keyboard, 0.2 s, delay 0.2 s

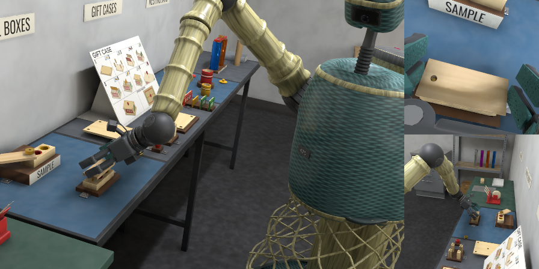R -222 615 1162, -74 64 22, 29 1 96, 103. Base. Camera 1485, 5 39 92, 99 -14 0

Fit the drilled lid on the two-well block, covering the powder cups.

> f4 x8
